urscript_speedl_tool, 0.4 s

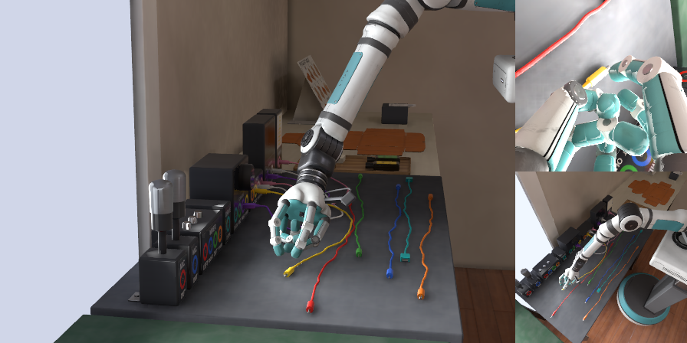R 64 485 1470, -27 72 -64, -96 -21 16, 20, tips 0 11 128, 26 -8 147, 16 21 147, 14 -10 108, 21 8 84. Base. Camera 519, 0 21 98, 100 0 0

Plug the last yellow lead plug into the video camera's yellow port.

speedl(in_tool([-0.035, -0.013, 0.060, 0.04, 0.03, -0.04]), a=5)
rq_move(199)
set_thumb([0.000, 0.001, -0.006])
set_index([0.000, 0.000, 0.000])
set_middle([0.000, 0.000, 0.000])
set_ring([-0.002, 0.000, -0.002])
set_little([0.000, 0.000, 0.000])
set_base([0.000, 0.000, 0.000])
